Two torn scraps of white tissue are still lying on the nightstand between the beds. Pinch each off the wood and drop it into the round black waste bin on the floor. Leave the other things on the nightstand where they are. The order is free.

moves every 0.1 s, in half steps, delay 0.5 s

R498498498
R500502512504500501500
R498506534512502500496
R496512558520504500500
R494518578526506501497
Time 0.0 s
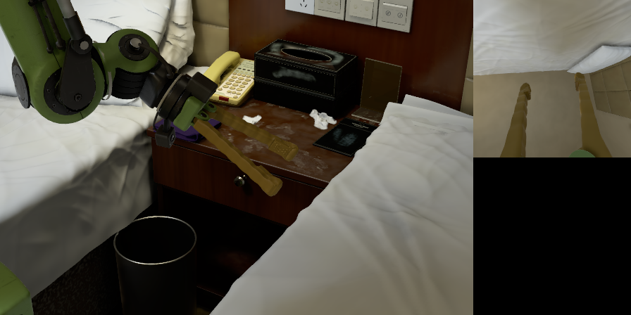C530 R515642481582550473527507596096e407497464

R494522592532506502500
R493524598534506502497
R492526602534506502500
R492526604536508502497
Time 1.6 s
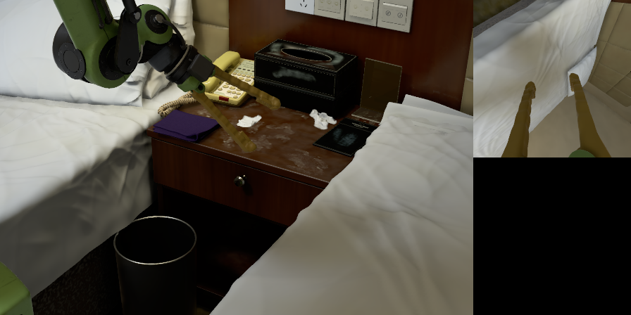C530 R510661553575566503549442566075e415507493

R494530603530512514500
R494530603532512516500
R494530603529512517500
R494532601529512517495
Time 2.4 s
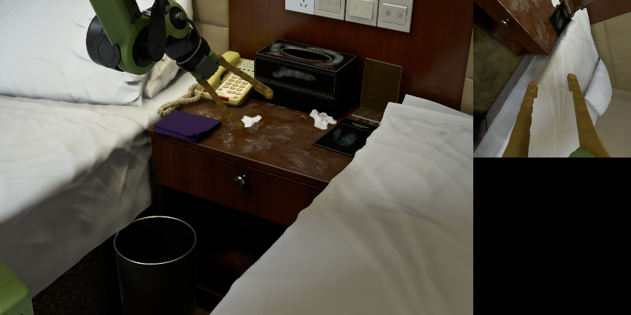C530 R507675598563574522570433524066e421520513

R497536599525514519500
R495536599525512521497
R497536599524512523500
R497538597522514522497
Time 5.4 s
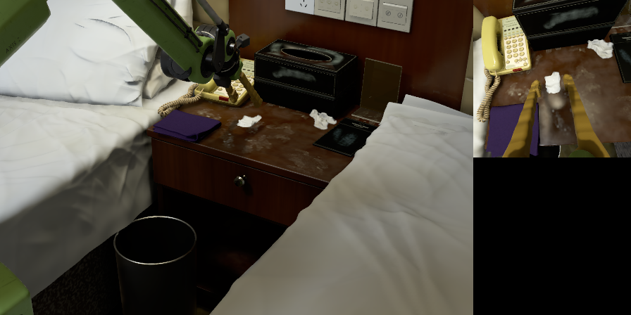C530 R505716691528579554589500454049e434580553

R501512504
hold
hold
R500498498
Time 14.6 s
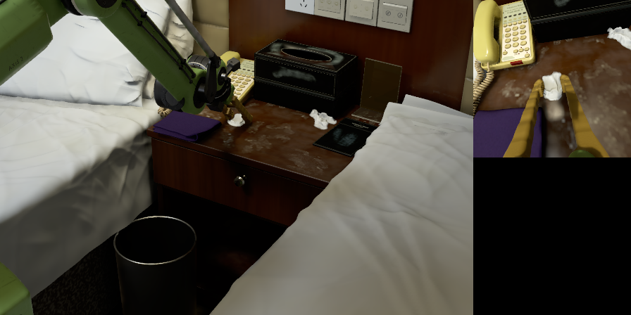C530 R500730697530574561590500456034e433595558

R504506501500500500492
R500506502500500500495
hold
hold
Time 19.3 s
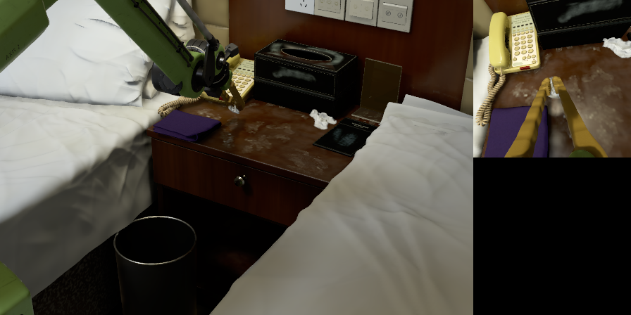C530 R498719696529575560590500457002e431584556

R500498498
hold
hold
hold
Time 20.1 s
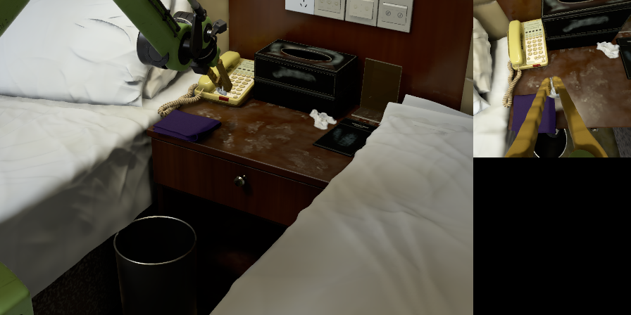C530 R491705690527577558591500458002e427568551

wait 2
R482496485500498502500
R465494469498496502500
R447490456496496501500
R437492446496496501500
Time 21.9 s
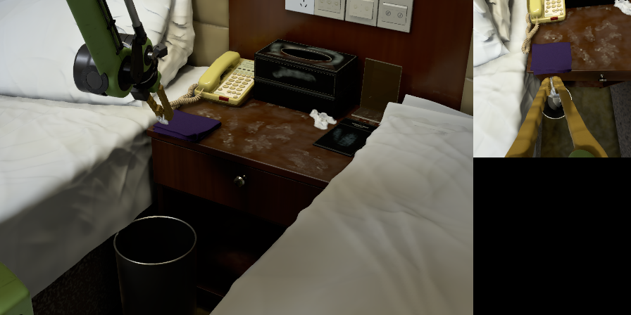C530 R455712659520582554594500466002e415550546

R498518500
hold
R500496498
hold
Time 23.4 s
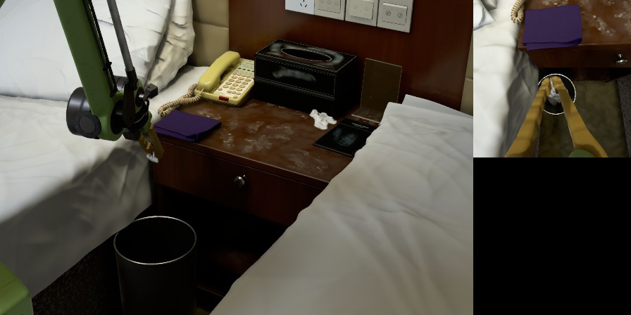C530 R450733655518583553595500468002e415566555

R498540500e508568510
R500540500e506568509
R500536498e507566507
R500540498e506568509
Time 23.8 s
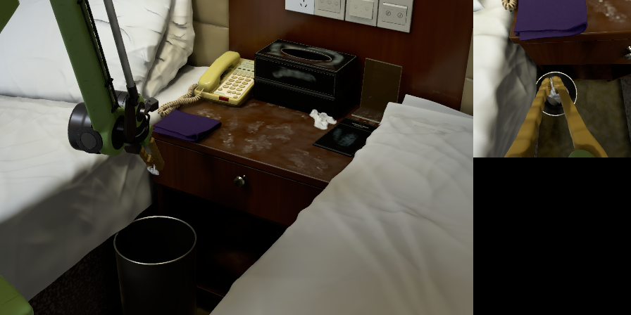C530 R450742655518583553595500468002e416575556

R500542500e506570509
R500542500e506570509
R498542500e506570509
R498544500e506570509
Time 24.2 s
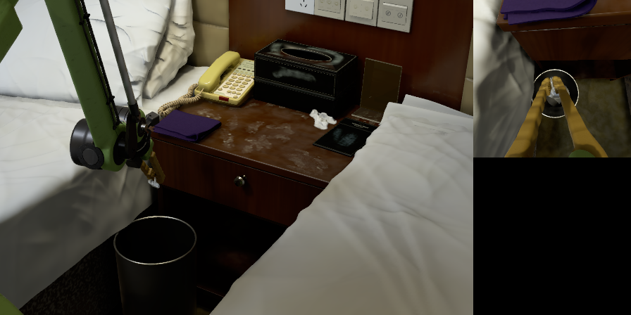C530 R450751655518583553595500468002e415584556

R500538500e506566509
R500526498e508556503
R500514498
R498502500
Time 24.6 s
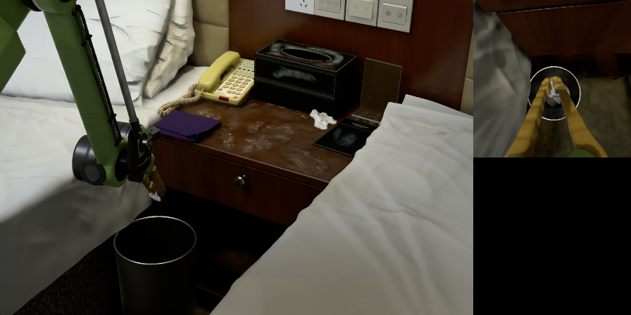C530 R450760655518583553595500468002e416593555

hold
hold
hold
hold
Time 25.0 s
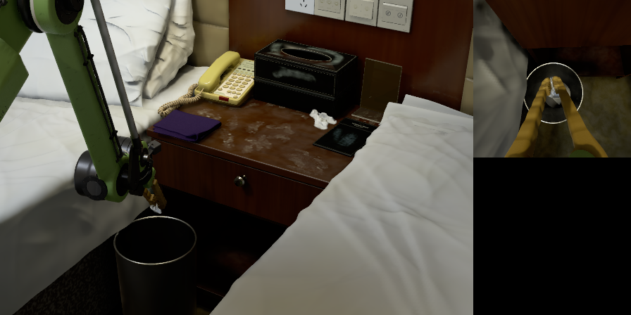C530 R450769655518583553595500468002e415602555

R500498500500500500537
hold
hold
R500498498
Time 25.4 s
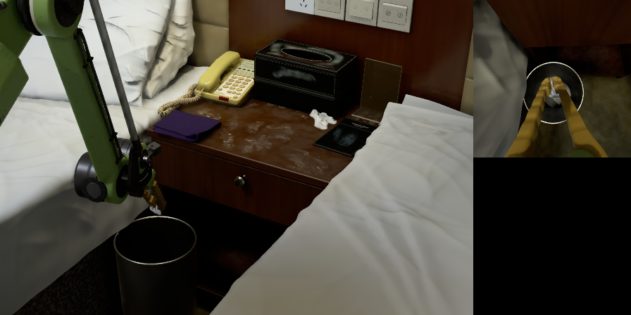C530 R450769655518583553595500468002e415603555

hold
hold
hold
hold
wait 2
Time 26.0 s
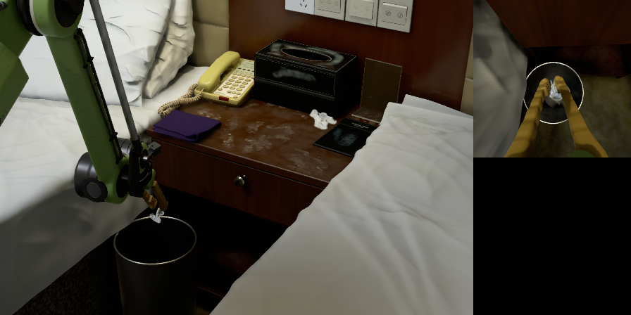C530 R450769655518583553595500468016e415603555

hold
hold
hold
R500476500
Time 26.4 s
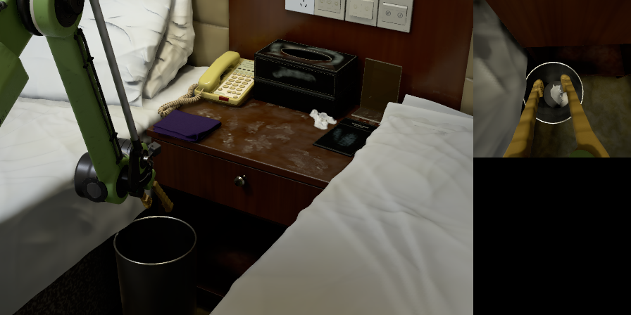C530 R450769655518583553595500468039e415603555

R500452500
R498428498
R498414498500500500497
R498400498
R500396500
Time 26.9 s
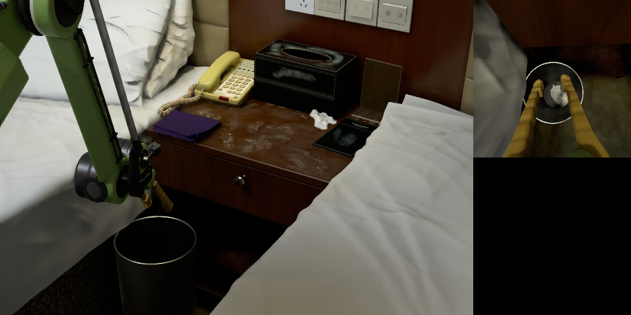C530 R450769655518583553595500468039e415603555

R502394500
R504394501
R514396502
R523398506504502499500
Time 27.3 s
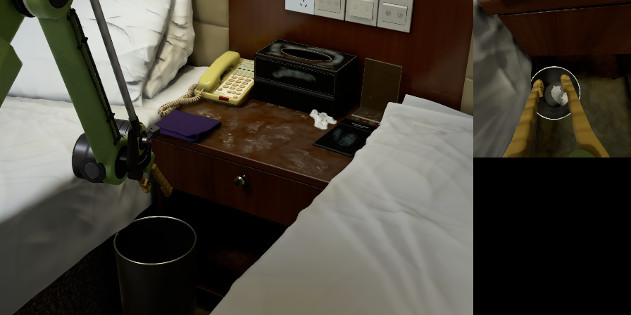C530 R450755655518583552595500468039e413591549

R540406513504504499500
R556416518505504497500
R575434524505506497500
R586452528507508497497
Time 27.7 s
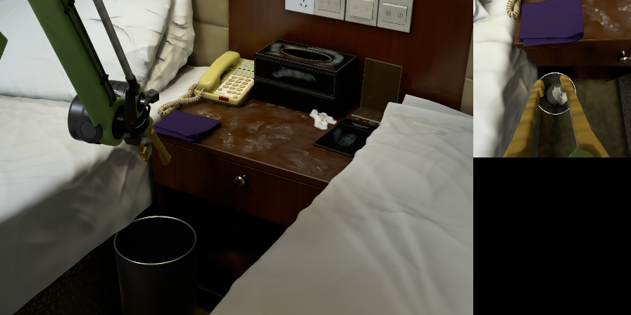C530 R450733655518583552595500468036e410574538

R596474531507508497500
R600488532507508497500
R600500532507510497500
R598506530507510495500
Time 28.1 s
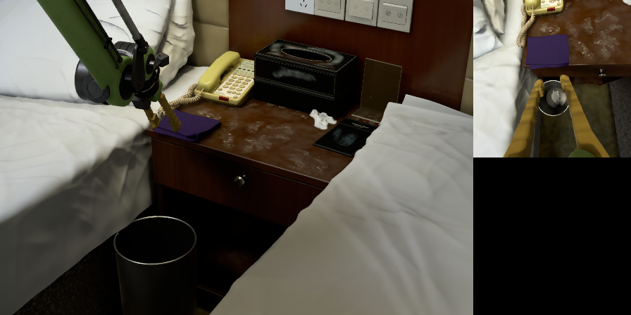C530 R459712658520583553594500466036e409564528

R600512532505508495500
R600514532505508497500
R600512530507510497500
R600510530507510495500
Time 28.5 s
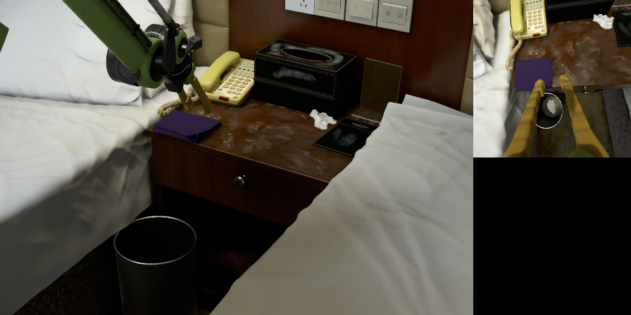C530 R479706665523581554592500460033e417567528

R598512532505508495500
R598512532505508497500
R598512530507510497500
R596510531507510495500
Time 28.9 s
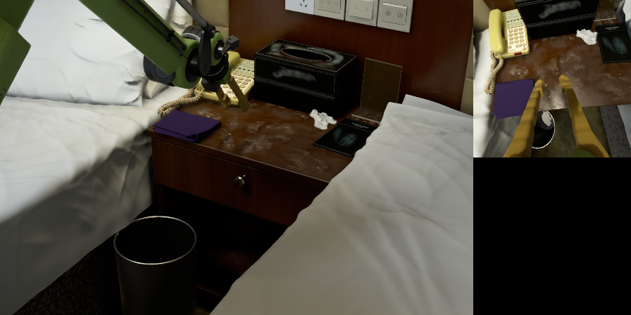C530 R501709672528579555589500455033e426577533

R590512528505508495500
R579508524505506497500
R562506519505506497500
R544504514
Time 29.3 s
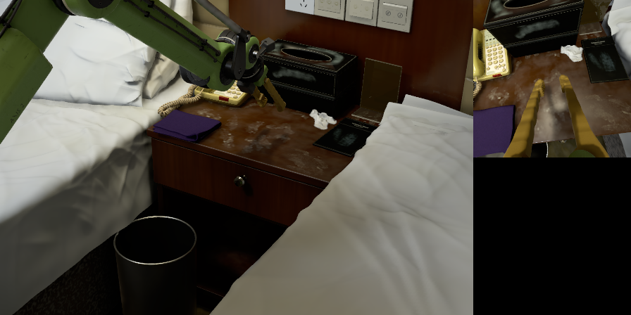C530 R523712679533576556586500449033e436590538

R521500508502502498500
R506498501
hold
hold
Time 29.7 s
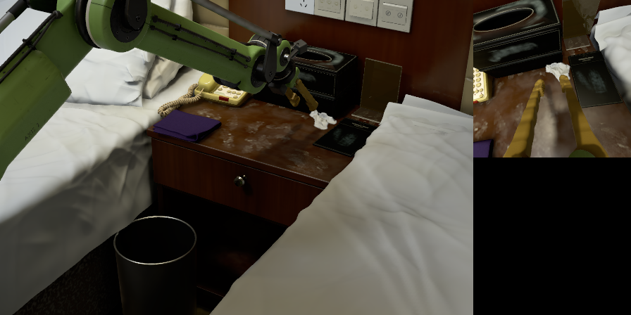C530 R543715685538574556583500444033e444605542

R503518507
R508540514
R511554516
R510552514
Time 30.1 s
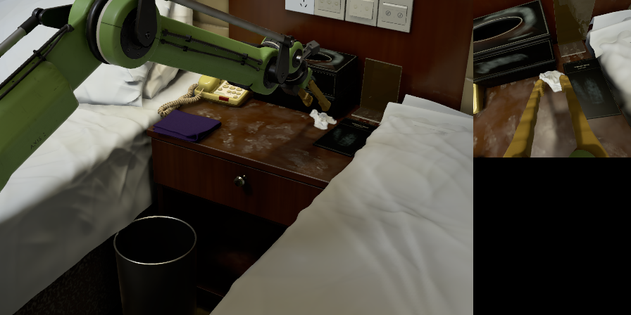C530 R549715687539573556582500442033e447610543

R508544512
R505528507
R502510502
R500504502
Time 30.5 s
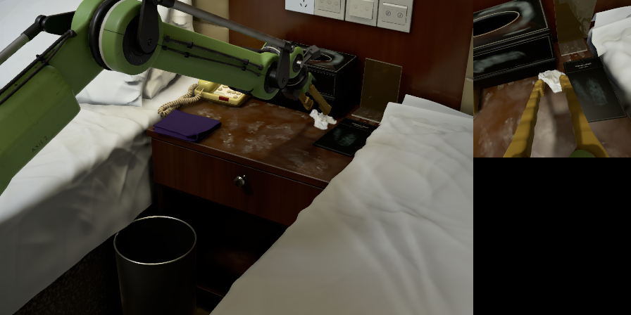C530 R550720689540573556582500442033e448615544

R500504502500500500467
hold
hold
hold
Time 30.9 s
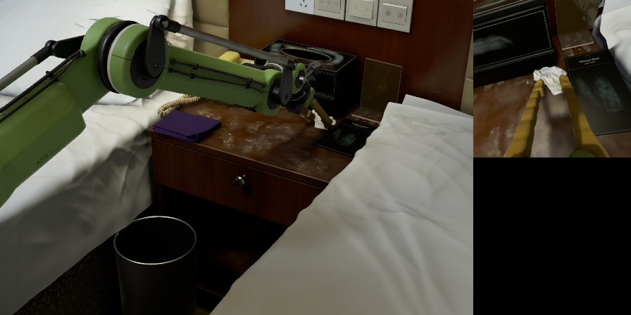C530 R552730691540573556582500442033e449625546

hold
hold
hold
hold
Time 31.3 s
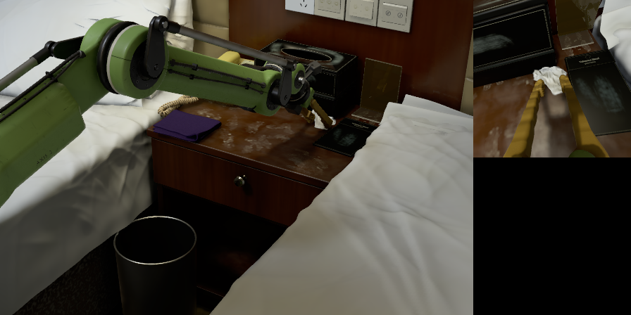C530 R552730691540572556582499442033e449625547

hold
hold
hold
hold
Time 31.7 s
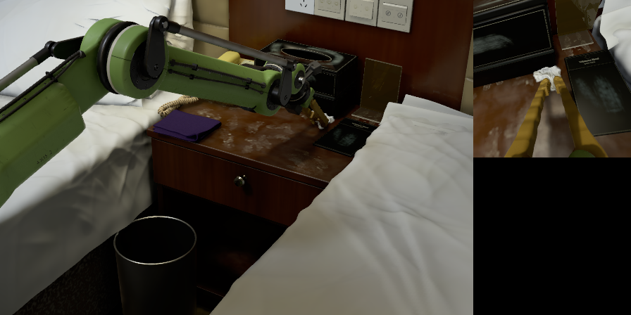C530 R552730691540572556582499442004e449625547

hold
R502488511
R504470521
R501454527
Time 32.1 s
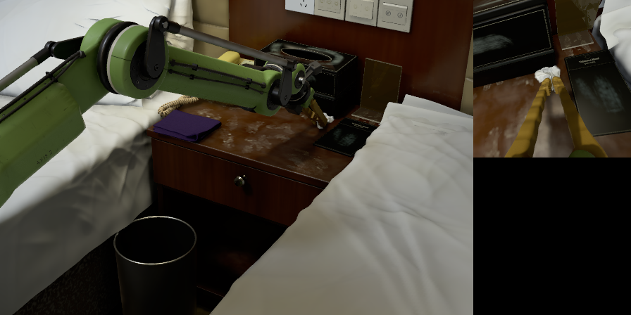C530 R552730691540572556582499442001e449625547

R495448528502498500500
R483450527502496500500
R471454527502496498500
R463458526502496498500
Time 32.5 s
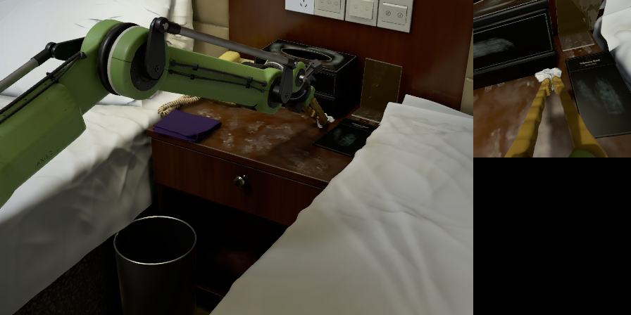C530 R552728693540573556582500442001e449626547

R459462525500494500500
R456466529500494500500
R454470528502494498500
R454474528502494500500
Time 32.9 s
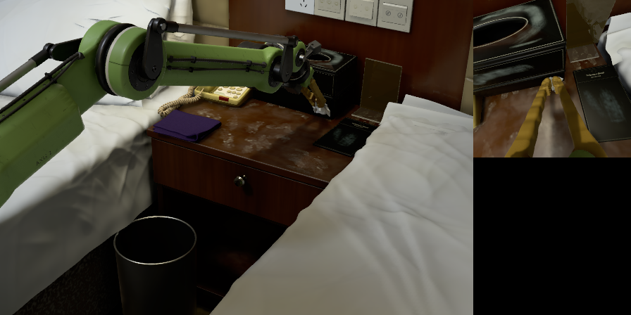C530 R550719699538573557583500444001e448626548

R452472530502494500500
R452472530500494500500
R454472528500494500500
R454474528502494500500
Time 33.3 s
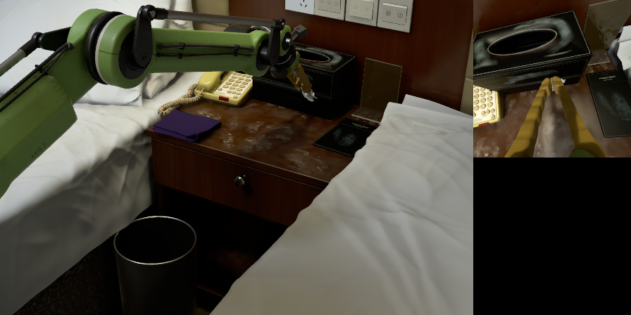C530 R541711705537573558585500447001e444622549

R452474528502494498500
R454476528
R454478528500496500500
R456478529500494500500
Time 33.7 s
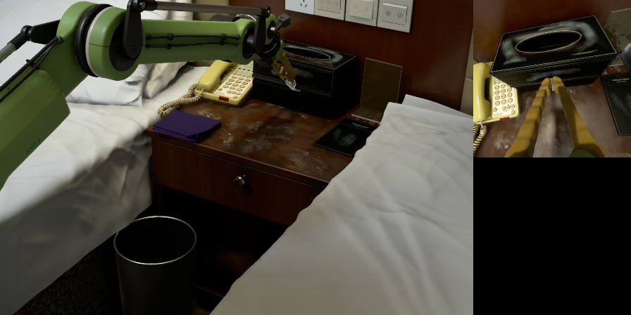C530 R531706711534573559587500450001e439619551

R463478524
R479486513
R491492503500498500500
hold
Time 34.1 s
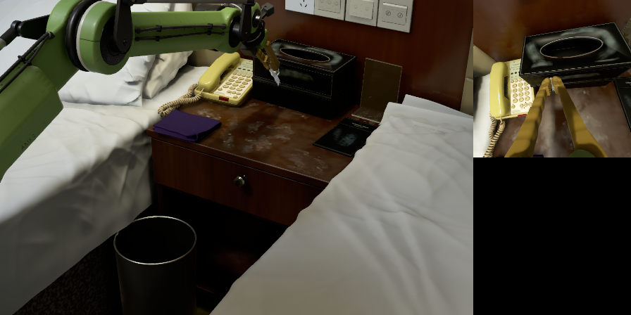C530 R521702718532572561588500453001e435618553

hold
hold
hold
hold
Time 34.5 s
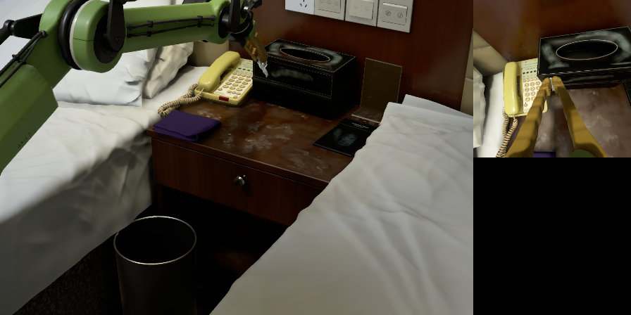C530 R514698722531572562589500455001e432618555

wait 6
R484498485
R465498467498498502500
R446498448496496501500
R436502436493496503500
R428498426493496503500
R426500424493496505500
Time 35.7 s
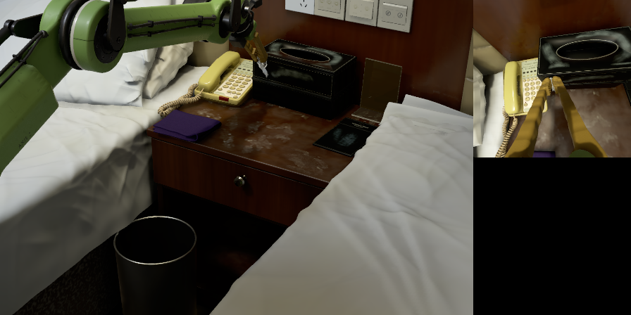C530 R514699721530573562590500456001e432617554

R423502421493496505500
R421502421491494504500
R420502423491494503500
R423502421491496503500
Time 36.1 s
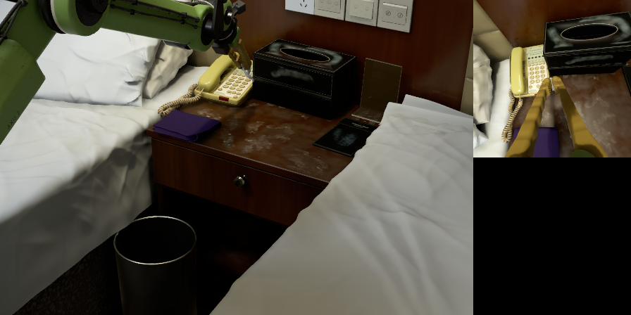C530 R502699709529574561591500458001e427599549

R423502421493496503500
R422504423493494505500
R422514423491494504500
R424524423491496503500
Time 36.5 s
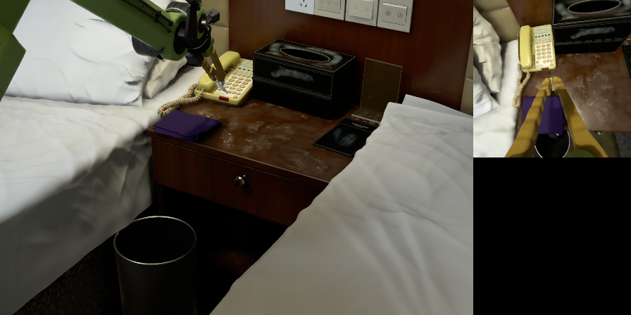C530 R485700692525577559592500462001e420581540

R429542430493496503500
R434558435493496503500
R448576448
R460588460495498503500
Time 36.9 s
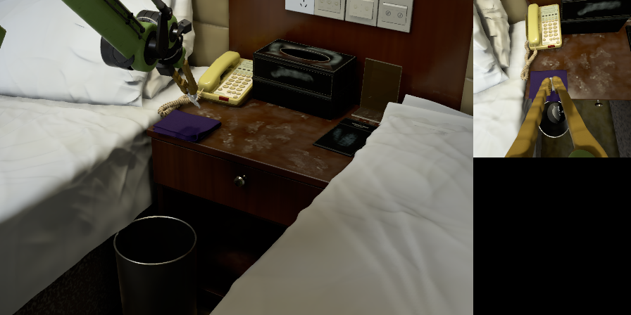C530 R468701676522579557594500465001e412569532

R472598473495498503500
R483604481
R492606490
R498604498
